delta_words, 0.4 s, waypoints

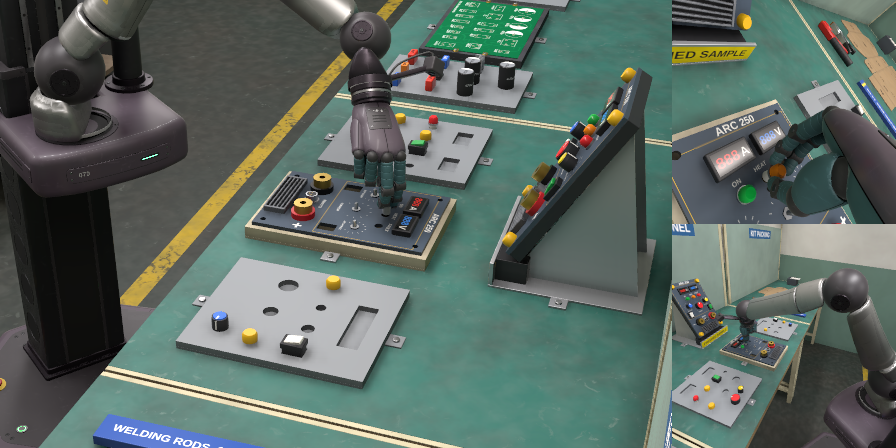R 77 813 1446, -3 100 -6, 19 -5 -98, 8, tips 15 35 124, 24 59 125, 6 57 125, -10 42 56, -22 42 51. Base. Camera 870, 0 51 86, 100 0 0

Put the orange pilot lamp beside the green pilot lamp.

R left 1 down 8 tipnear 1 tipleft 1 close 8t501510496i499495498m500495498r500499501l500500500 B500500500
